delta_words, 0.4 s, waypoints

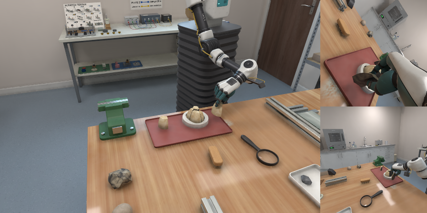R 274 562 900, -40 91 -2, -71 -33 -63, 5, tips 15 32 124, 15 61 125, 7 44 66, -10 41 58, -21 40 53. Base. Camera 660, -1 54 84, 100 2 0

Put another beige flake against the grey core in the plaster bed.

R up 63 tipaway 0 close 5t501515495i502486495m500500498r499501499l500502498 B500500500
